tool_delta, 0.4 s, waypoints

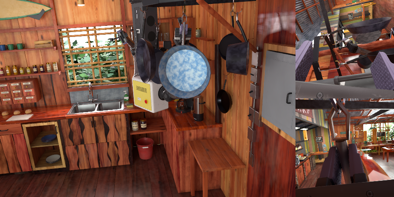R 201 45 1430, -2 -46 -89, -99 -9 7, 16. L -221 107 2105, 6 3 -100, 37 93 5, 94. Base. Camera 1352, -2 30 95, 100 7 0

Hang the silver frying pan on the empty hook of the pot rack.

R499499500501500499529 L500500500 B500500500
